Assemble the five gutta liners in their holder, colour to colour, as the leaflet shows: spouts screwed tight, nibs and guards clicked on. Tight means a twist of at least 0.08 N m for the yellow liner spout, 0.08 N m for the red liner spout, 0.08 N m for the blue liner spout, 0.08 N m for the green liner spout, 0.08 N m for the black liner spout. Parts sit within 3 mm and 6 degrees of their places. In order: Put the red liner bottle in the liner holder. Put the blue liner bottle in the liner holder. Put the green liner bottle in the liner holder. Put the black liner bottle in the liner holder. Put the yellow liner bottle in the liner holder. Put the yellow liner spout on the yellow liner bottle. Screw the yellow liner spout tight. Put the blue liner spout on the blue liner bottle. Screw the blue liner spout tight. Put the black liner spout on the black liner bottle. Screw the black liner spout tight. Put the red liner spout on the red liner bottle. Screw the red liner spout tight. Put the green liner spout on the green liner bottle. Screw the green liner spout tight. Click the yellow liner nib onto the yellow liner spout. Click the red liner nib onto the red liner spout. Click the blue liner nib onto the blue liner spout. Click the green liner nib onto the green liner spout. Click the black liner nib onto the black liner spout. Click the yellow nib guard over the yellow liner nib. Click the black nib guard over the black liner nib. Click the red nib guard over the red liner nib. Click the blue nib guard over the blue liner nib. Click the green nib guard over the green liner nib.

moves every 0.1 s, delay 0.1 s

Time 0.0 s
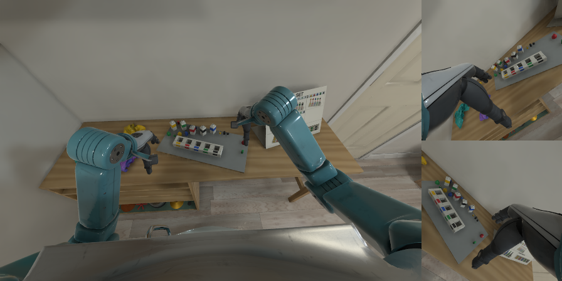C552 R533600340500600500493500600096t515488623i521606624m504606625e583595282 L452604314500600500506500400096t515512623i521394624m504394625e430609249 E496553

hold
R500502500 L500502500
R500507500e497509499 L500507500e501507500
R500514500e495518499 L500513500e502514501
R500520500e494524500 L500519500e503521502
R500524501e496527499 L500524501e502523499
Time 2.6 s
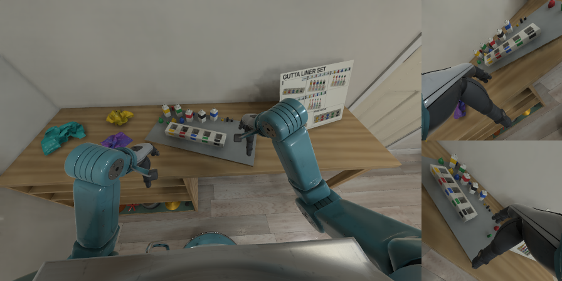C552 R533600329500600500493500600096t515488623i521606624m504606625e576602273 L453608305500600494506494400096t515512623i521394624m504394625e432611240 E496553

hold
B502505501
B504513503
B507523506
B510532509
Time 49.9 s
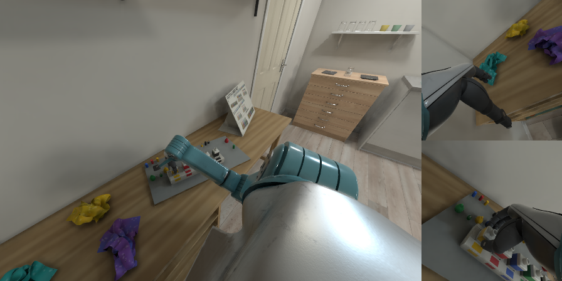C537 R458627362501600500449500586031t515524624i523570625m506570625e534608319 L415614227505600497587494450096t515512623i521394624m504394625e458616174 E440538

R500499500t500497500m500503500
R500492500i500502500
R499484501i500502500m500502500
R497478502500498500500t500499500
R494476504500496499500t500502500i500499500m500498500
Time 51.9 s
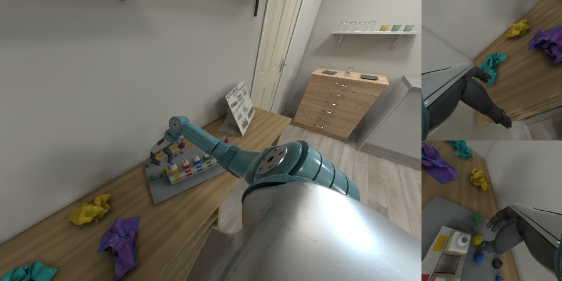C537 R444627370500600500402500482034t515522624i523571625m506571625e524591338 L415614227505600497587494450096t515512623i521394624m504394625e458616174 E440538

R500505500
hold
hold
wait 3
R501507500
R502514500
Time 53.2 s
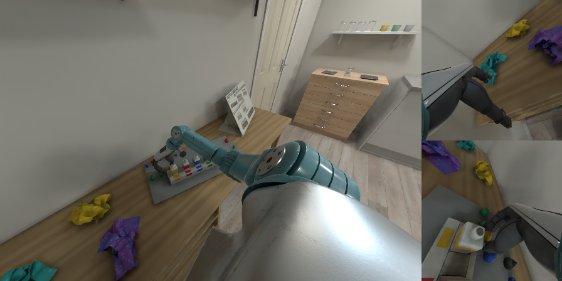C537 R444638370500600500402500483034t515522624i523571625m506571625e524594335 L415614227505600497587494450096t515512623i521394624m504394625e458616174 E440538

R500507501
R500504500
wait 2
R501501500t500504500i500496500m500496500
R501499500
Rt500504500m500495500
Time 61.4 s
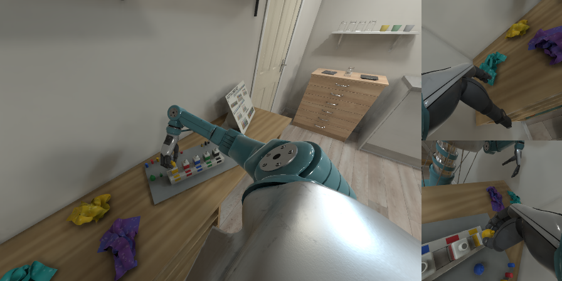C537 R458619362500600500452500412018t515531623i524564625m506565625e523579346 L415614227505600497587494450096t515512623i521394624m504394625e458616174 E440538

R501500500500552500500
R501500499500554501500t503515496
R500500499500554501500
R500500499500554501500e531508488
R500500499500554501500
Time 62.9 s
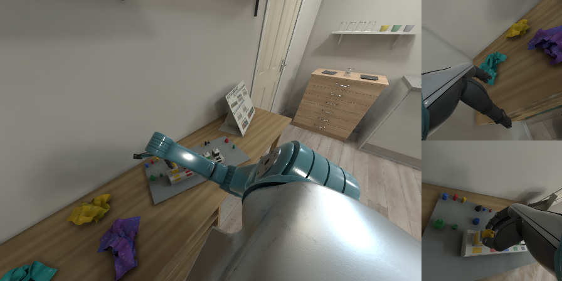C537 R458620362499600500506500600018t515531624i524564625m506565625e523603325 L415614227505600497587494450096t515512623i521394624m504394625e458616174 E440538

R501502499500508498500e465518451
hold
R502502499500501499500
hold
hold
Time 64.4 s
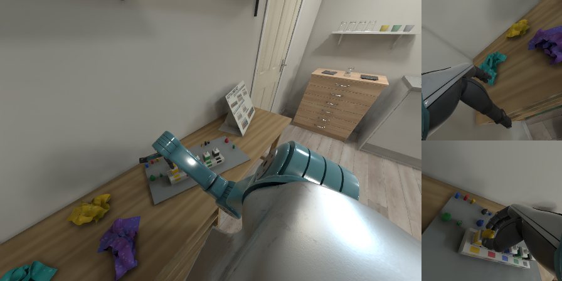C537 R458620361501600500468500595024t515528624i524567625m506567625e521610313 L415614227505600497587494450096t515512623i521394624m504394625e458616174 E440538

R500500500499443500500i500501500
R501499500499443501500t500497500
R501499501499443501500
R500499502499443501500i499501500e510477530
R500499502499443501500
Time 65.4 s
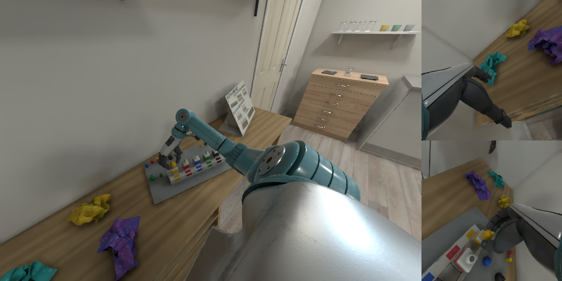C537 R458620362500600501429500430031t515524624i523570625m506570625e530590340 L415614227505600497587494450096t515512623i521394624m504394625e458616174 E440538

R500499501500467500500t500508500i500494500m500492500e479472515
Rt500511500i500490500m500489500
R501500500i500490500m500494500e502495504
R500500500500502500500t500501499i500501500m500500499e505496504
R500501501500504500500t501508497i500501499m500498498
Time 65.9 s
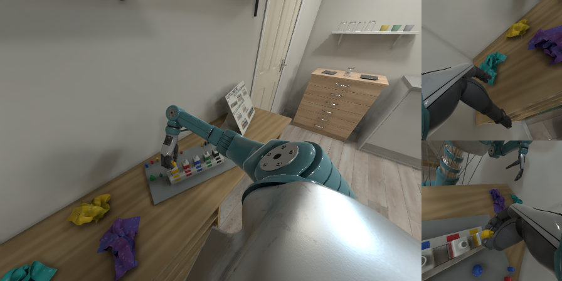C537 R458619362500600500462500408020t515529625i524563626m507563626e521579346 L415614227505600497587494450096t515512623i521394624m504394625e458616174 E440538

R500501500500509500500t502514495i499498498m500495497
R500500500500526500500t502515495i499495498m499493497
R501500500500543500500t501514496i499493498m499492497
R502500500500552500500t501514496m499491497
R501500499500554501500t501515495i499492498
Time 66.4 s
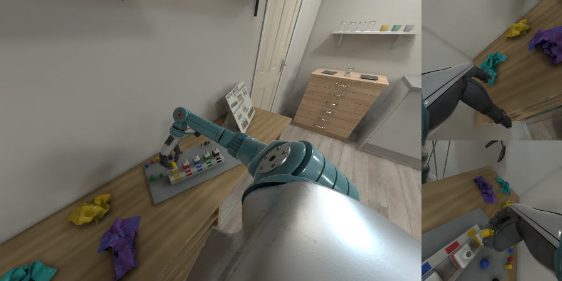C537 R459620362501600501426501433018t515531623i524565625m506564625e531581346 L415614227505600497587494450096t515512623i521394624m504394625e458616174 E440538

R500500499500554501500
R500500499500554501500e531509488
R500500499500554501500
R499500499500554501500
R499500499500554500500e490525482
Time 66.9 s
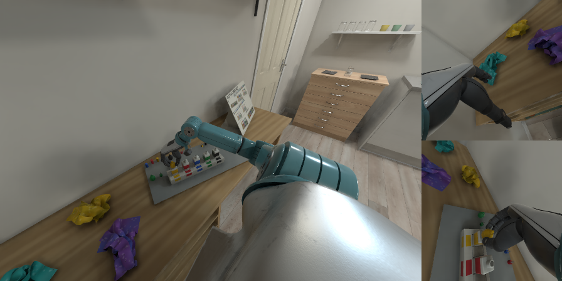C537 R459620362501600500403501523018t515531624i524565625m506563625e549586340 L415614227505600497587494450096t515512623i521394624m504394625e458616174 E440538

R499501499500555500500
R499500500501555500500
R499500500501555500500
R499500500501555500500
R499500499500552499500e447515479
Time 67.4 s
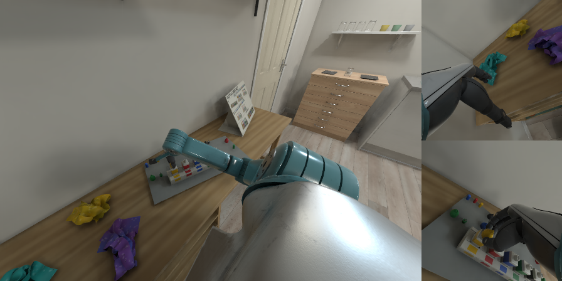C537 R458620362500600499464500593018t515531623i524565625m506563625e537599331 L415614227505600497587494450096t515512623i521394624m504394625e458616174 E440538

R499500499500538499500
R496497500501523501500e462514470
R499499500501514500500e460520451
R502502498500508498500e471515460
hold
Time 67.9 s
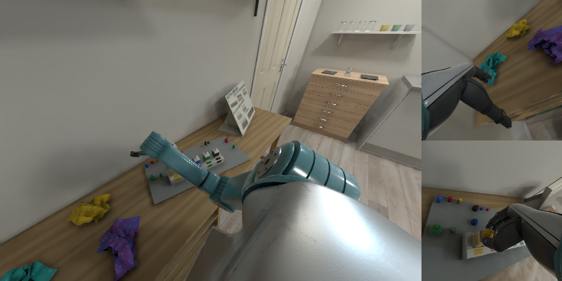C537 R458619362499600500514501599018t515531623i524565625m506563625e515607316 L415614227505600497587494450096t515512623i521394624m504394625e458616174 E440538

hold
hold
hold
hold
R500500500499499500500t501510497i499495499m500494498
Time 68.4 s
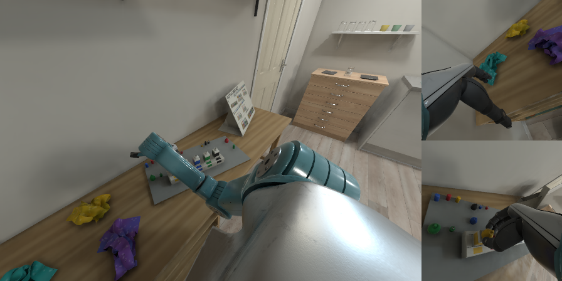C537 R458620361500600500515500599018t515531623i524565625m506563625e512608312 L415614227505600497587494450096t515512623i521394624m504394625e458616174 E440538

R500500500499498500500t500502500i500499500m500499500
R500500500500496500500t500499500i500501500m500501500
R501500500500491500500t500499500i500502500m500502500
R501500500500473500500t500499500i500502500m500502500
R501500500500455500500t500498500i500503500m500503500
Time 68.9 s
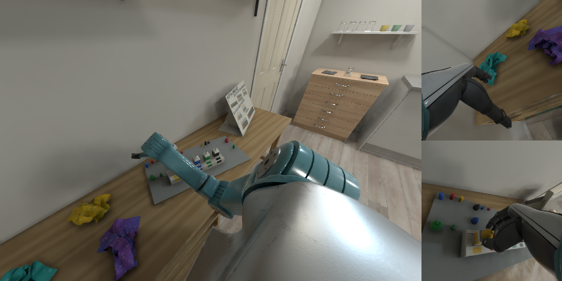C537 R458620361501600500508500600021t515529624i524566625m506565625e514608313 L415614227505600497587494450096t515512623i521394624m504394625e458616174 E440538

R501500500500446500500
R501500500500444501500i500500499
R500500500499443501500t500497500i500499500m500502500
R500500501499443500500t500497500i500500501
R500499501499443501500i500501501m501502500
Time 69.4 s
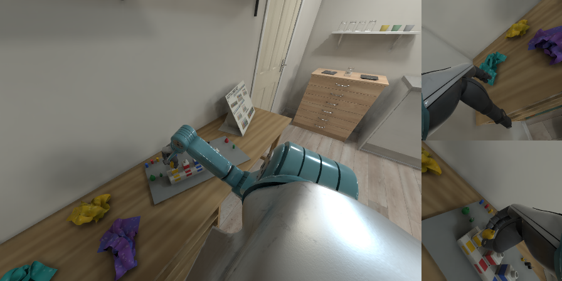C537 R458620361501600500420501560027t515527624i524568625m506568625e535606321 L415614227505600497587494450096t515512623i521394624m504394625e458616174 E440538

R501499501499443501500
R500499502499443501500t500499500i500501500e498475528
R500499502499443501500
R499499501499443501500
R500499501500444501500
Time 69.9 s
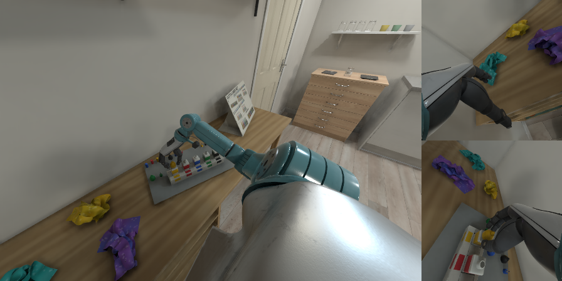C537 R459620362501600500407501463030t515525624i524570625m507570625e538594336 L415614227505600497587494450096t515512623i521394624m504394625e458616174 E440538

R499499501500444500500
R499499500500447500500t500502500i500497500m500498500e459469517
R499499500500466500500t500507500i500491500m500492500
R501500502t500506500i500493500m500494500e494487507
Ri499498499m500498499e503494504
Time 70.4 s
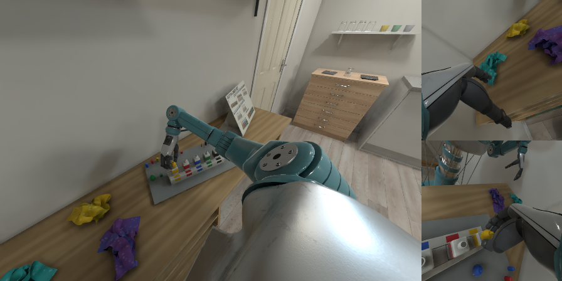C537 R458620362500600500462500408022t515528624i524565626m507566625e520580345 L415614227505600497587494450096t515512623i521394624m504394625e458616174 E440538

R500500500500502500500t501510497i499497498m500497498
R500500499500505500500t502517495i499493497m499494497
R500500500500510500500i499492498m499493498
R501500501500526500500i499491498m499492498
R501501500500542500500
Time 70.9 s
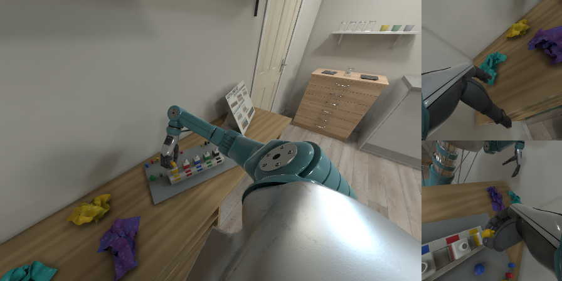C537 R458620362500600500452500412018t515532623i524564625m506564625e523579346 L415613227505600497587494450096t515512623i521394624m504394625e458616174 E440538

R501501500500552500500m500492497
R501500499500554500500t502515495
R500500499500554501500
R500500499500554501500
R500501499500554501500
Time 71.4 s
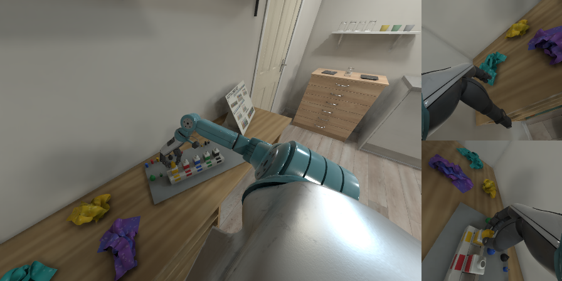C537 R459620362501600500401501485017t515531624i524563625m506564625e545585342 L415614227505600497587494450096t515512623i521394624m504394625e458616174 E440538

R500501499501553500500
R499500499501554500500
R499500499500554500500e476528480
R499500500500554500500
R499501500500554500500
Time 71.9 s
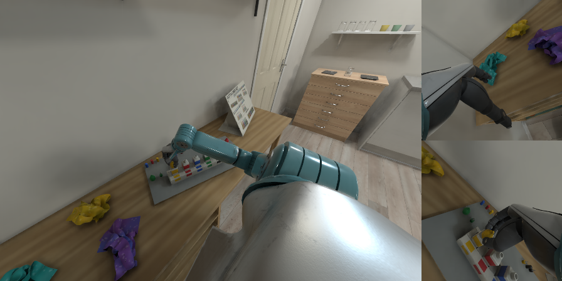C537 R458620361500600499431501572017t515531624i524563625m506564625e545594335 L415614227505600497587494450096t515512623i521394624m504394625e458616174 E440538

R499500500501555499500
R499500499501552499500e446515479
R498499499501539499500
R498498499500526500500e456517463
R500500499500514499500e464518458
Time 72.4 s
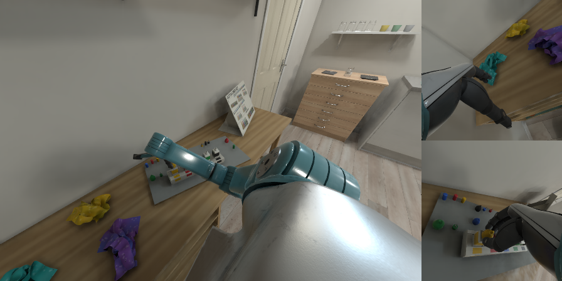C537 R458620362499600500507500600017t515531624i524563625m506564625e523603325 L415614227505600497587494450096t515512623i521394624m504394625e458616174 E440538

R502503497499506498500
hold
hold
hold
hold
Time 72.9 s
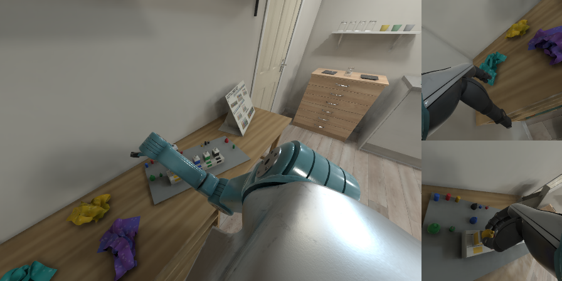C537 R458620361500600500516500599017t515531623i524563625m506564625e514607314 L415613227505600497587494450096t515512623i521394624m504394625e458616174 E440538

R499500500500499500500t501514496m500494498
R500500500500498500500t500506498i499497499m500497499
R500500500500496500500t500499500i500501500m500501500
R500500500500490500500
R500500500500473500500t500499500i500502500m500502500
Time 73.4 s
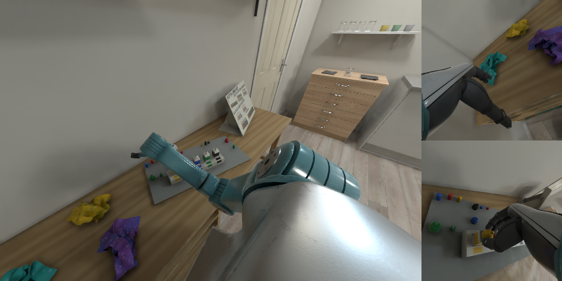C537 R458620361500600500513500599019t514530624i524564625m506564625e515607314 L415614227505600497587494450096t515512623i521394624m504394625e458616174 E440538

R501501500500455500500t500498500i500502500m500502500
R502500500500446500500t500497500i500503500m500504500
R501500500500443500500t500497500i500503500
R500499501499443500500m500502500
R501500501499443500500t500498500
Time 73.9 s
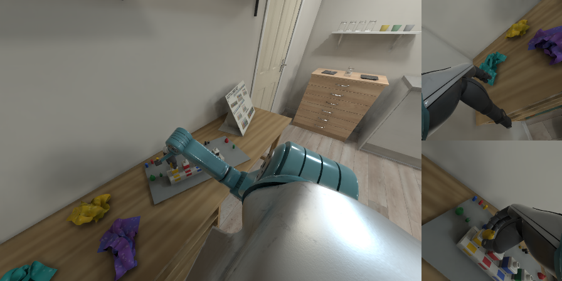C537 R458620361501600501433500575027t515526624i524568625m506569625e533606321 L415613227505600497587494450096t515512623i521394624m504394625e458616174 E440538

R501499501499443501500i500501500
R501499501499444501500m500501500e510476526
R500499502499444501500t500499500
R499500501499443501500
R499500501499443501500e470478522
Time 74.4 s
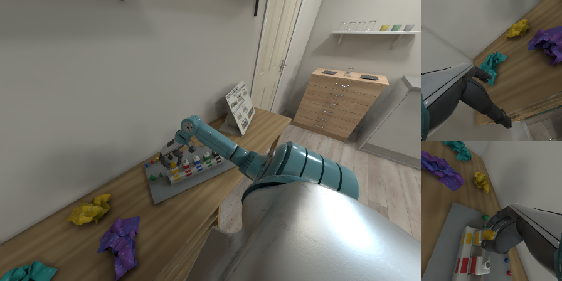C537 R459620362501600501401501483030t515525624i524569625m506570625e541595335 L415614227505600497587494450096t515512623i521394624m504394625e458616174 E440538

R500499501499444501500
R499499501500443500500
R499499501500447500500t500501500i500498500m500498500e457471515
R499499500500466500500t500507500i500492500m500493500
Rt500510500i500489500m500489500e493488506
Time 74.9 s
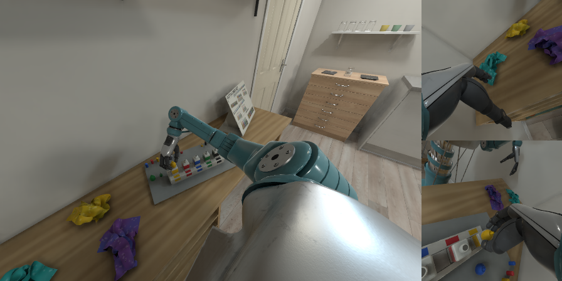C537 R458620362500600500458500409029t515525624i524569625m506569625e522582344 L415614227505600497587494450096t515512623i521394624m504394625e458616174 E440538

R501500500t501500500i499500500m500501500
R501500501501502500500t501505499i499499499m500499499
R500500500500505500500t502513496i498496498m500497498e506499502
R500500500500510500500t502517495i499492497m500493497
R500500500500526500500
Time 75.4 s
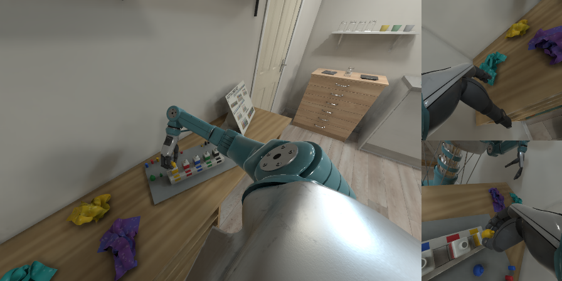C537 R458620362500600500458500409019t515531623i524565625m506565625e522579346 L415614227505600497587494450096t515512623i521394624m504394625e458616174 E440538

R500501500500543500500t501514496i499490497m500492497
R501500500500552500500i499491498
R501500500500554501500
R501500499500554501500t503515496
R500500499500553501500e531509488
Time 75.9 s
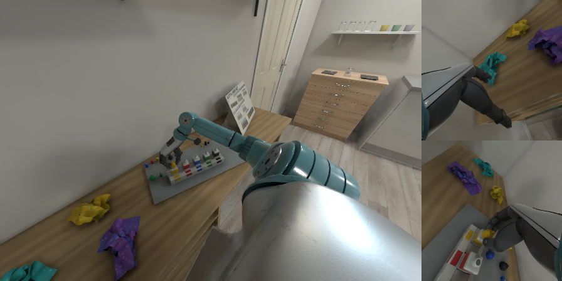C537 R459620362501600501406501467018t514531624i524563625m506564624e541584344 L415614227505600497587494450096t515512623i521394624m504394625e458616174 E440538

R500500499500553501500
R499500499500554501500e505520484
R499500499500554500500
R499500500500554500500
R499500500501555500500
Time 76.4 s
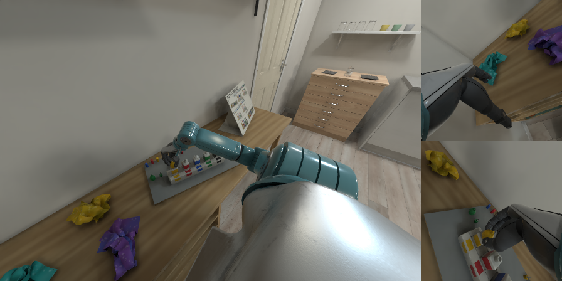C537 R458620361500600499418501558018t514531624i525563625m507564624e548591337 L415613227505600497587494450096t515512623i521394624m504394625e458616174 E440538

R500500500501555500500
R499500500500554499500e449521478
R499500500500552499500
R498499499501540499500e453511477
R498499499501527499500e455517462
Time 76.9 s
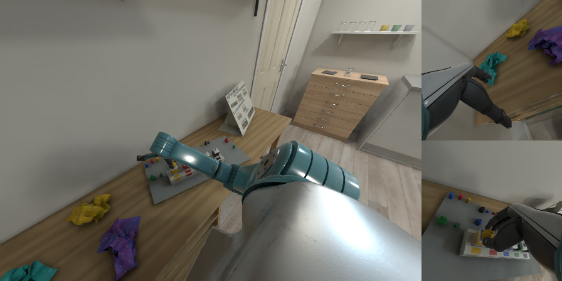C537 R458620362499600500498500600018t514531624i525563625m507564624e527602327 L415614227505600497587494450096t515512623i521394624m504394625e458616174 E440538

R500500499500514499500e468515465
R501502498499505498500t504515495
hold
hold
hold
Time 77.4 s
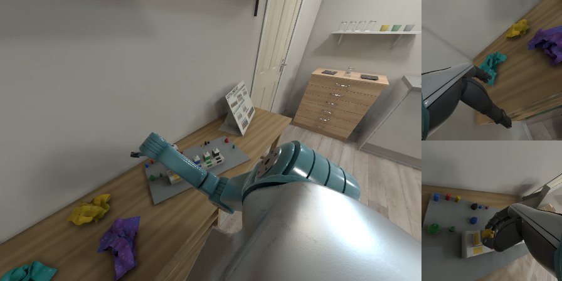C537 R458620361500600500516500599017t515531624i525563625m507564624e514607315 L415613227505600497587494450096t515512623i521394624m504394625e458616174 E440538

hold
hold
R500501499
hold
hold
hold
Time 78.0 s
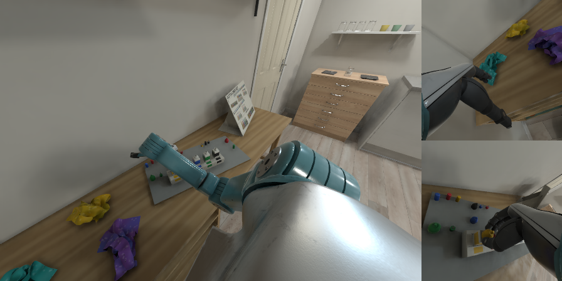C537 R458620361500600500516500599018t515531624i525563625m507564624e515607315 L415613227505600497587494450096t515512623i521394624m504394625e458616174 E440538

R500500500500499500500t502508498i499496499m500497499
R500500500500498500500t499500500i500499500m500499500
R500500500500496500500t500499500i500501500m500501500
R500500500500491500500t500499500i500502500m500502500
R500501500500473500500t500499500i500503500m500503500
R501501500500455500500t500498500i500503500m500503500
